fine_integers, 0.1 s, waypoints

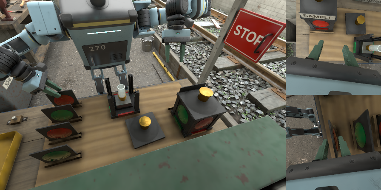R 369 -269 138, -3 45 -89, 100 -4 -5, 30. L 449 265 261, 49 -11 -87, -22 -98 0, 55. Base. Camera 883 -55 578, -63 25 -73, 34 94 3
36921,-26931,13765,-20038,-18919,-4167,2973,44885,26511,26108,29606,-3289,7904,5464,0,0,0

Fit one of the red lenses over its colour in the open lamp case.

36927,-26966,13879,-20189,-18905,-4280,0,44884,26577,26086,29573,-3452,7883,5534,32,45,8
